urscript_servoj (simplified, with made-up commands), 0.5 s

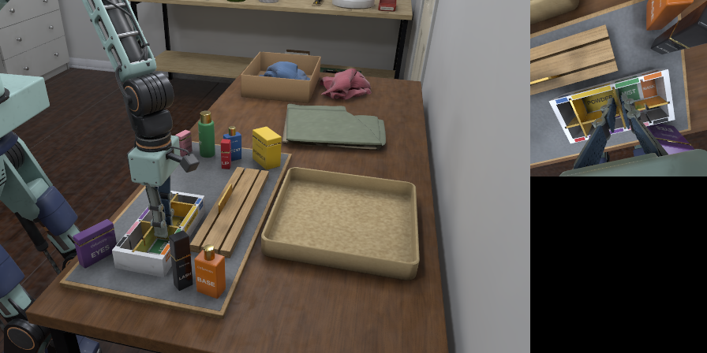R joints 2 47 -18 100 23 37 -30, 518 -137 837, 0 0 -100, -5 -100 0, 14. Torso joints 384. Camera 866 -873 1420, -16 85 -51, 98 20 2
servoj([0.0368, 0.8227, -0.3157, 1.7454, 0.3977, 0.6374, -0.5308])
rq_move(229)
set_torso([0.384])

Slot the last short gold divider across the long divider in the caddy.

servoj([0.0124, 0.7470, -0.3096, 1.7382, 0.3289, 0.7072, -0.5890])
